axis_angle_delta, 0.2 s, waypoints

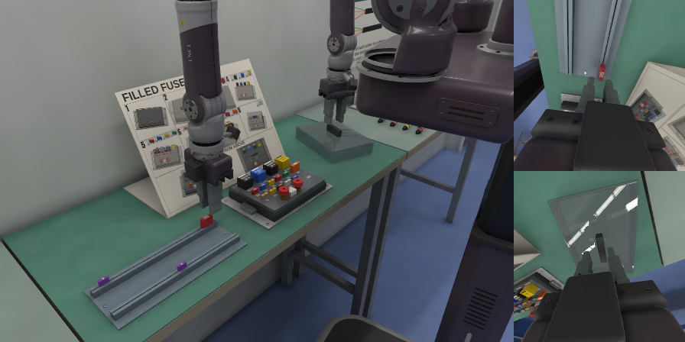R 346 -269 91, -1 0 -100, -49 -87 0, 32. L 381 270 70, 1 -1 -100, 99 -16 1, 20. Base. Camera -96 810 554, 48 -72 -49, -83 -56 1

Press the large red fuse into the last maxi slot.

right position: 0.0 0.0 0.0
left position: 0.5 1.2 -0.2; rotation: 0.99 -0.15 0.03 0.4
base: 0.0 0.0 0.0
